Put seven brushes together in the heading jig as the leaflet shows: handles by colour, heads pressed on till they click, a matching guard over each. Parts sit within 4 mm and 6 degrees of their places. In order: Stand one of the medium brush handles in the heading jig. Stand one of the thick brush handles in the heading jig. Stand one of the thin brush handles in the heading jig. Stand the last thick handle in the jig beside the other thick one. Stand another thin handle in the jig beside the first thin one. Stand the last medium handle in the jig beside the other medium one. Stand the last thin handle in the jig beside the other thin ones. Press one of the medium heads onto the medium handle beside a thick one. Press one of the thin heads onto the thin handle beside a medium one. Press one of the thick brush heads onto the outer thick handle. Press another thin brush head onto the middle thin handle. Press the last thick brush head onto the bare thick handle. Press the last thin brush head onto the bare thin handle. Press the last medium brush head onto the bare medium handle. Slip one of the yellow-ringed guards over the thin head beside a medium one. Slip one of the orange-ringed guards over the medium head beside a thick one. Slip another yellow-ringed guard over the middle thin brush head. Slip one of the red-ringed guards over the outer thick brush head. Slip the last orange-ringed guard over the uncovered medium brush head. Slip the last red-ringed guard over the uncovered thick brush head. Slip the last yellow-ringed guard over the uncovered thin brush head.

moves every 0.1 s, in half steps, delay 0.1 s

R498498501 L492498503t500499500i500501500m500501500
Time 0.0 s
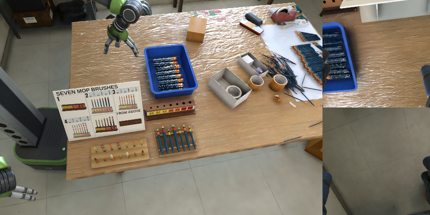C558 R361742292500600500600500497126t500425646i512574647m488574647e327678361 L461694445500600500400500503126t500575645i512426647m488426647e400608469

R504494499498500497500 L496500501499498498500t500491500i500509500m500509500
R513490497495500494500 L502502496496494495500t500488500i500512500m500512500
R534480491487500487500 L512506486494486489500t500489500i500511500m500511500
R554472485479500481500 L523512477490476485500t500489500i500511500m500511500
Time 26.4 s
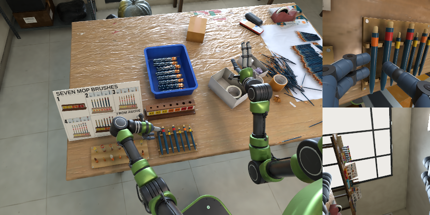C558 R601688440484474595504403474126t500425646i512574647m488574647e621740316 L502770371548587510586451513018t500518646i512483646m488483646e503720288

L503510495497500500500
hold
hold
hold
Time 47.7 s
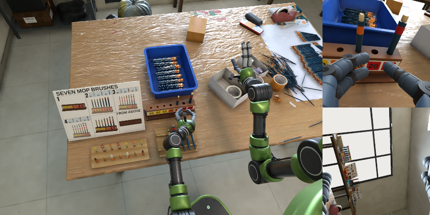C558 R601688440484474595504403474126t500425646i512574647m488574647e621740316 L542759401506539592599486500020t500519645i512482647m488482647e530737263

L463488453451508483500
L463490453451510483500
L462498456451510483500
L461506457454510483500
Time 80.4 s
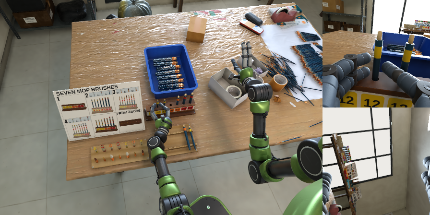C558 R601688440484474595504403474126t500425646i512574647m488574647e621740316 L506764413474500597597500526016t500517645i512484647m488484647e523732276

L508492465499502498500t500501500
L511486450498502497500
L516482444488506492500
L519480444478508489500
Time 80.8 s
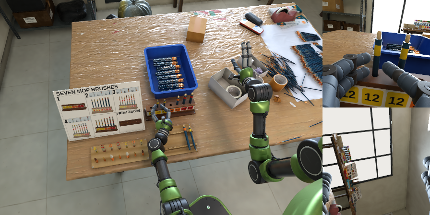C558 R601688440484474595504403474126t500425646i512574647m488574647e621740316 L507763409475501597597499525017t500518645i512484647m488483647e524734271

L524480450469512484500
L526482456462512481500
L529482459458514480500
L530484461457514478500
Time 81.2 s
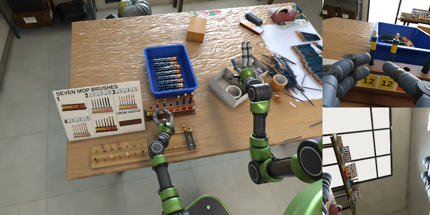C558 R601688440484474595504403474126t500425646i512574647m488574647e621740316 L511760401481516597598495520018t500518645i512484647m488483647e526738261

L530486461454514478500
L529486462454514478500
L529484462454514478500
L527486463454514478500
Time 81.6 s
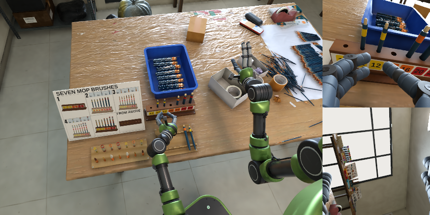C558 R601688440484474595504403474126t500425646i512574647m488574647e621740316 L516759395491541591598487515018t500518645i512484647m488483647e527738259

L528488465454516478500
L529492466454516478500
L531500468456516476500
L532506470456516476500
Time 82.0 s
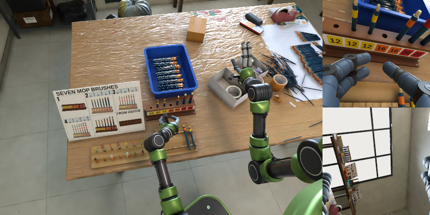C558 R601688440484474595504403474126t500425646i512574647m488574647e621740316 L521758390505562578597478511018t500518645i512484647m488483647e525738262

L532514472456516476500
L530518474454516478500
L530522474454516478500
L531522475455516479500
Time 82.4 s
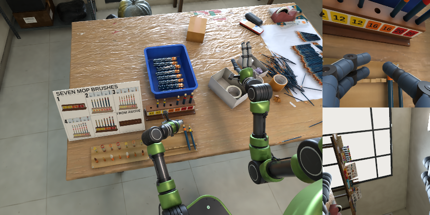C558 R601688440484474595504403474126t500425646i512574647m488574647e621740316 L526760385520577560594468509018t500518645i512484647m488483647e523735268

L531524475457516478500
L531524475457516478500
L531524475456514476500
L531526475455514479500
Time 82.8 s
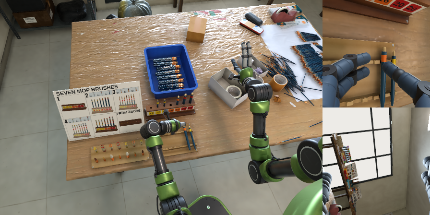C558 R601688440484474595504403474126t500425646i512574647m488574647e621740316 L532764381534586538591459510018t500518645i512484647m488483647e521732275

L533530477459514481500
L533536481466512483500
L534542488477508487500
L532546495487504493500
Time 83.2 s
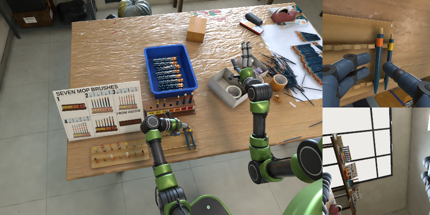C558 R601688440484474595504403474126t500425646i512574647m488574647e621740316 L537769377546587515587452514018t500518645i512484647m488483647e520728283

L530548499
L527544499
L522534498
L514524499
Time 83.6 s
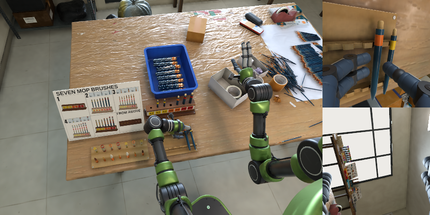C558 R601688440484474595504403474126t500425646i512574647m488574647e621740316 L542777377549587509585450515018t500518645i512484647m488483647e521727286

L509514498
hold
hold
hold
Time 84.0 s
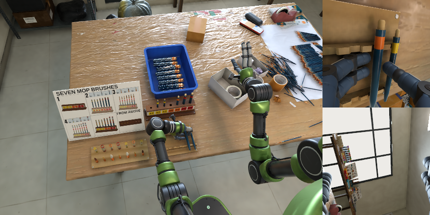C558 R601688440484474595504403474126t500425646i512574647m488574647e621740316 L544780377549587509585450515018t500518645i512484647m488483647e521727286

Lt500497501i500504500m500505500
Lt500496501i500505500m500506500
Lt500495500i500505500
Lt500494500i500505500m500506500
Lt500497499i500501499m500502499
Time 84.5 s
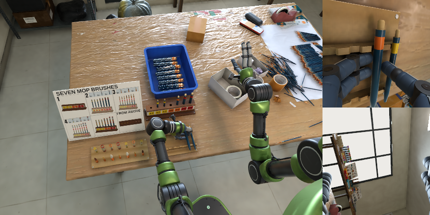C558 R601688440484474595504403474126t500425646i512574647m488574647e621740316 L544780377549587509585450515011t500515646i512487647m488487647e521727286

Lt500494497i500504498m500505497
Lt500490495i500507497m500508496
Lt500488495i500509497m500510496
Lt500489496
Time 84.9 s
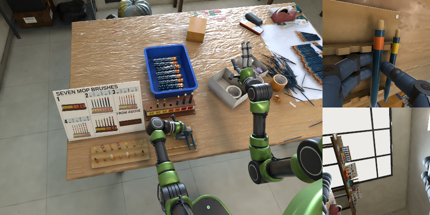C558 R601688440484474595504403474126t500425646i512574647m488574647e621740316 L544780377549587509585450515009t500513645i512487647m488488647e521727286

L499490498t500490496
L499480498i500509496
L497464502505498503500
L495452507512496506500
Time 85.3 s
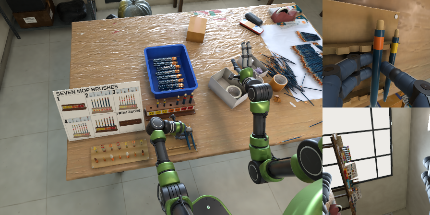C558 R601688440484474595504403474126t500425646i512574647m488574647e621740316 L544779377549587509585450515008t500513645i512488647m488488647e521727286

L490444513522494511500
L485442520532490515500
L480440523538488519500
L478440527542486520500
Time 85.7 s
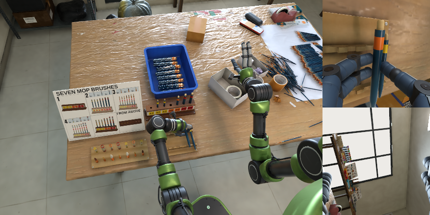C558 R601688440484474595504403474126t500425646i512574647m488574647e621740316 L543771379544588519587453513008t500513645i512488646m488488647e522729282

L477440529543486522500
L477442529546484522500
L477442529546484522500
L477444529546484522500
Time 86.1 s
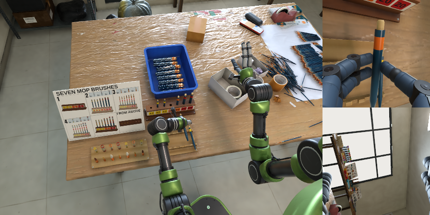C558 R601688440484474595504403474126t500425646i512574647m488574647e621740316 L539762385532585542592461510008t500513645i512488646m488488647e524732276

L478446530546486522500
L478448530546486522500
L475456530546486522500
L472462530546484522500
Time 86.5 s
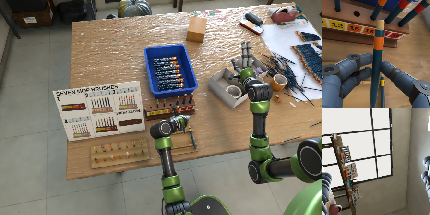C558 R601688440484474595504403474126t500425646i512574647m488574647e621740316 L535754390517575564595471509008t500513645i512488646m488488647e526735270

L472470530544484524500
L472474530544484524500
L472476530546484522500
L471476531546484522500
